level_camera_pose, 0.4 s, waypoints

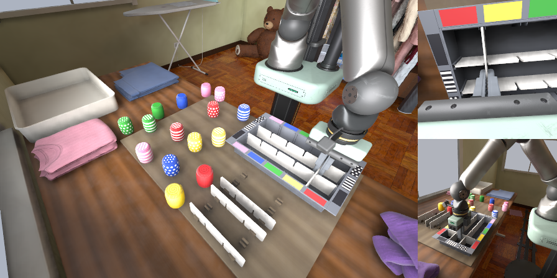R 288 399 304, 0 100 0, -68 0 73, 2. Camera 450, -1 69 73, 100 1 0
R572600326500600500432500573002

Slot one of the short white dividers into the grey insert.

R572602326500600500432500573022
